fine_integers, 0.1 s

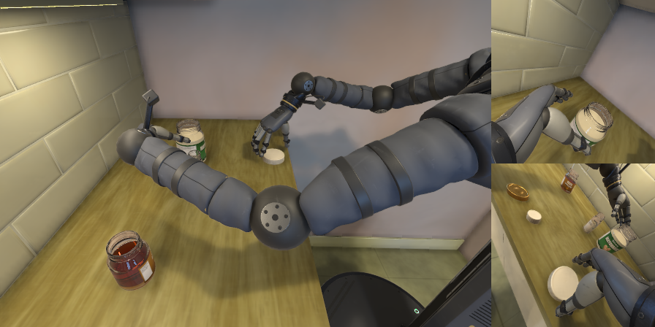R 526 118 41, 0 0 -100, 26 97 0, 96, tips 15 -10 124, 21 99 126, 4 104 125, -12 104 122, -28 102 103. L 694 391 128, 23 -84 -49, -97 -26 0, 96, tips 15 12 123, 21 -106 124, 4 -106 125, -13 -107 122, -28 -104 102. Camera 113 664 450, 58 -58 -57, -70 -71 1
52619,11766,4061,4105,31133,-43,9600,1501,-980,12367,2089,9913,12624,399,10370,12533,-1248,10428,12166,-2812,10234,10324,69412,39092,12753,18154,-13929,10628,9600,1506,1197,12309,2111,-10567,12423,396,-10621,12529,-1255,-10689,12155,-2812,-10440,10220

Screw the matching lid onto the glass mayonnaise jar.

52606,11646,2142,4124,31128,-39,9600,1509,-1030,12355,2107,10344,12453,397,10375,12528,-1253,10372,12162,-2815,10238,10321,69903,36458,10926,18145,-13937,10629,9600,1503,1195,12310,2112,-10563,12425,394,-10616,12531,-1257,-10692,12153,-2813,-10437,10222
